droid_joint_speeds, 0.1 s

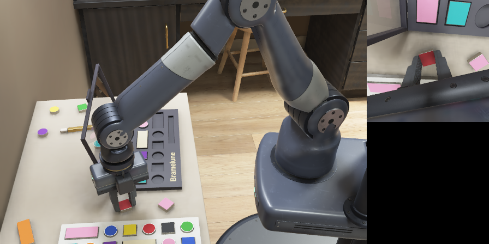R joints -27 39 87 0 54 86, 470 210 17, 0 -1 -100, -86 -52 1, 26. Torso joints 409. Base. Camera 252 829 781, 10 -76 -64, -99 -13 -1

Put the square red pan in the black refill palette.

[0.02, -0.12, -0.03, 0.05, 0.13, -0.05, 0.79, 0.000, 0.000, 0.000, 0.00]
